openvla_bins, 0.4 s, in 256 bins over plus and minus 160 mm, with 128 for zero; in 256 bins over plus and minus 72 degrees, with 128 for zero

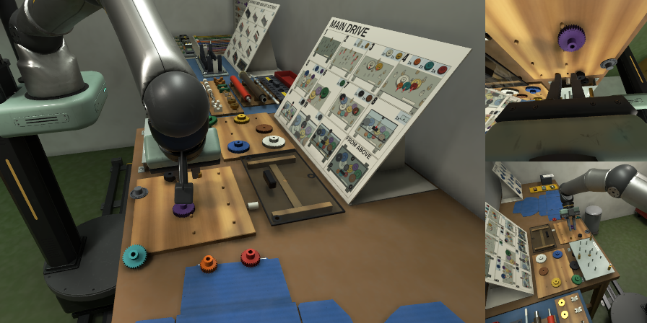R -104 21 564, -12 40 91, -97 14 -19, 18. Base. Camera 362, -2 -85 -53

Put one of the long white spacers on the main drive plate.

119 111 159 128 128 128 42 128 128 128
